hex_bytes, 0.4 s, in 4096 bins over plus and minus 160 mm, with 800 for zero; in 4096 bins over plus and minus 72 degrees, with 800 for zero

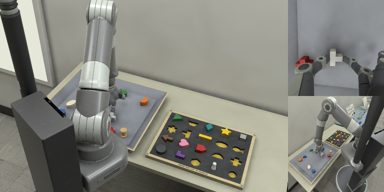R -142 1195 1306, 1 100 3, 24 -3 97, 37, tips 0 -30 176, 30 124 158, 0 30 178, -30 124 158. Base. Camera 2042, 1 64 77, 100 -2 0

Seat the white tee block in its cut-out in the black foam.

7808006577FF8017C7DC880082380C8007878628007E480180078E858800800800
